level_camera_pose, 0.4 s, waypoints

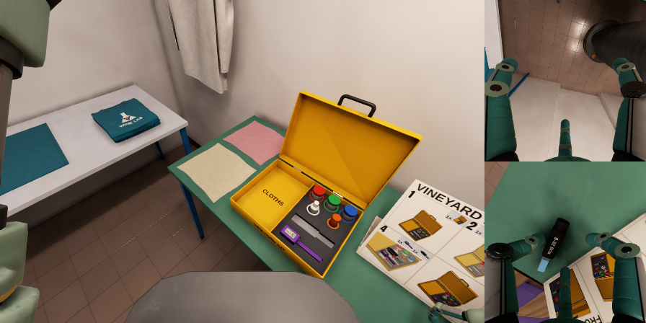R 493 619 24, 0 100 0, 47 0 88, 70, tips 0 -43 147, 37 21 146, -37 21 146. L -454 110 222, 0 100 0, 100 0 0, 142, tips 0 82 147, 71 -41 147, -71 -41 147. Base. Head 0 46. Camera 708, 0 72 69, 100 0 0
R623655256500600500547500588070t500500500i500500500m500500500 L387527305500600500600500500142t500500500i500500500m500500500 B500500500 E500500

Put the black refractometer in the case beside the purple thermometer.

R630659251500600500541500591070i501500500 L387527306
